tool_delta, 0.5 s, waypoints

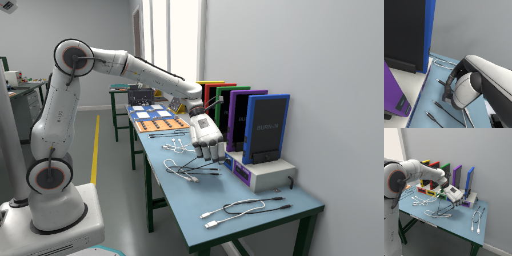R 111 373 741, 27 96 5, 17 0 -98, 0, tips 25 55 154, 27 74 156, 9 63 90, -14 60 81, -31 59 73. Base. Camera 452, 1 30 95, 100 -2 0

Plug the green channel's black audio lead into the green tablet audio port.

R486386447505501487500t501512494i502489494m500500499r500501499l500500499 B500500500
